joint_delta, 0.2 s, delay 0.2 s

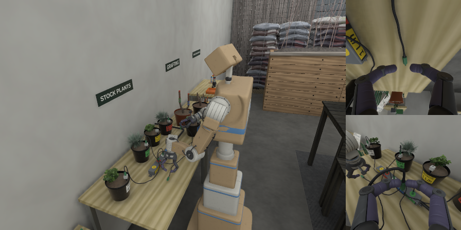R joints -2 38 -38 121 -7 -23 120, 387 -102 233, 69 63 -34, 67 -74 0, 7, tips 0 -12 130, 0 12 130. L joints 18 4 -25 77 -49 -103 77, 346 237 47, 2 37 -93, -99 -9 -5, 26, tips 0 21 130, 0 -21 131. Torso joints 655. Base. Camera -163 1187 983, 39 -82 -42, -91 -40 -5

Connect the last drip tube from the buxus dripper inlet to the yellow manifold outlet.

R500500500500500500500493t500507496i500490495 L523537440421542593534501t500501500i500500500 B500500500
